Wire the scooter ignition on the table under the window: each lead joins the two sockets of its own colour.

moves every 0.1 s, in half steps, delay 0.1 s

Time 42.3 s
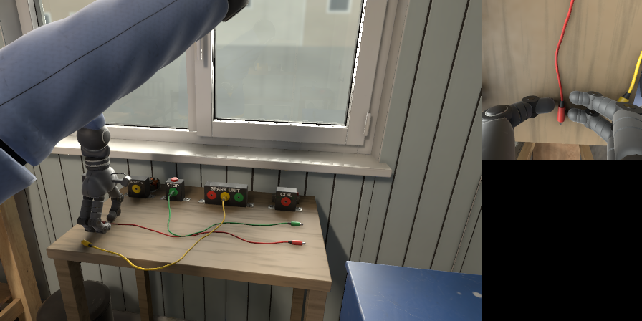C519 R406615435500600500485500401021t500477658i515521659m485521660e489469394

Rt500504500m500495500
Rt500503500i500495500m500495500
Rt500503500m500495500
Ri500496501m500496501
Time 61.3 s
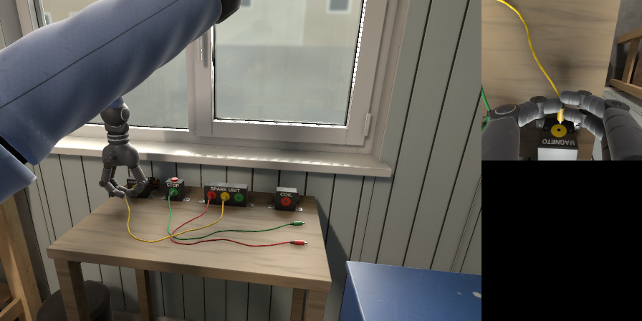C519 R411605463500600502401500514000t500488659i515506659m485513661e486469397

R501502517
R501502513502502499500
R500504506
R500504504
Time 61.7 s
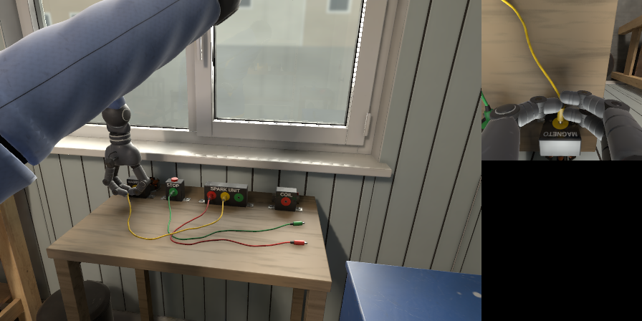C519 R411606467501600506402500520000t500488659i515506659m485513661e485470398

R500504504
R500502504
R500500504t500514491i500492495m500486493
R500498506t500516489i500491494m500484492
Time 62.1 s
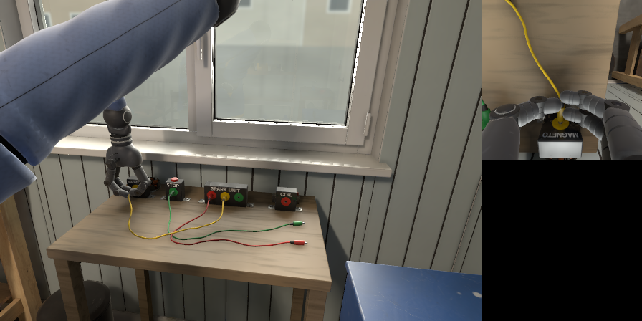C519 R411608468501600506402500520000t500488659i515507659m485513661e484471399

R501498508t500518488i500489493m500482491
R501496508t500520486i500487492m500481489
R500496511t500522484i500486491m500479488
R502496514t500523483i500485490m500478487
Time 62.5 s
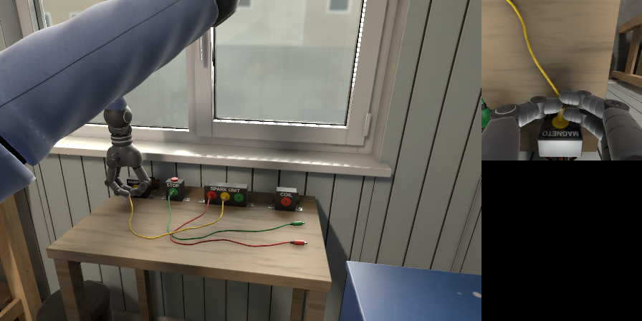C519 R412608469501600506402500520000t500489659i515506659m485513661e484471399

R502498514
R501496513t500521484i500487491m500479488
Rt500519486i500488492m500481490
hold
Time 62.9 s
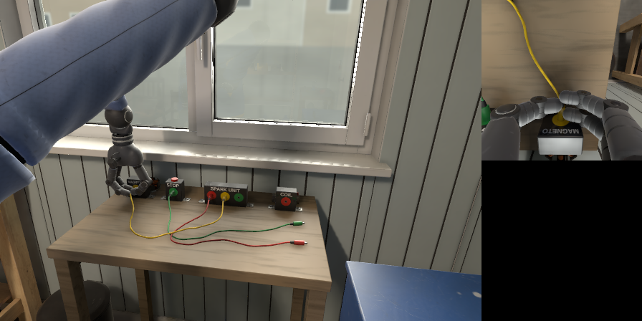C519 R412608470501600506402500520000t500489659i515505659m485513660e483471399

Rt500518487i500489493
Rt500516489i500491494m500483492
Rt500514490i500493495m500485493
Rt500512492i500494496m500487494
Rt500511493i500496497m500488495
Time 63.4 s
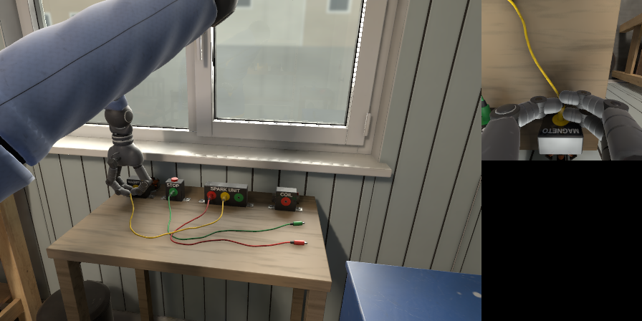C519 R412608470501600506402500520000t500489659i515505659m485513661e483471399

R500496504t500506495i500500498m500493496
R500496500t500496498i500509500m500502498e509510501
R499496498t500489501i500514501m500508499
Rt500489502i500515502m500509500
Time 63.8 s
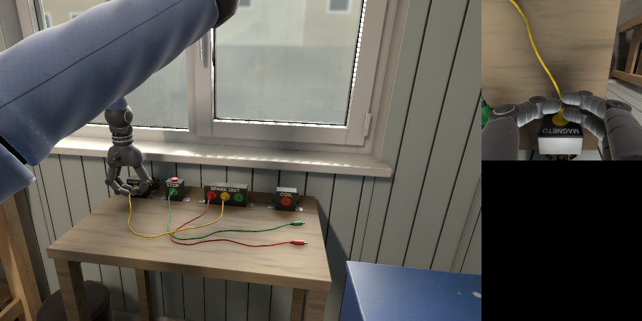C519 R412608470501600506402500520003t500486658i515510658m485514660e484471399

Rt500491501i500509502
Rt500497499i500504500
Rm500501500
hold
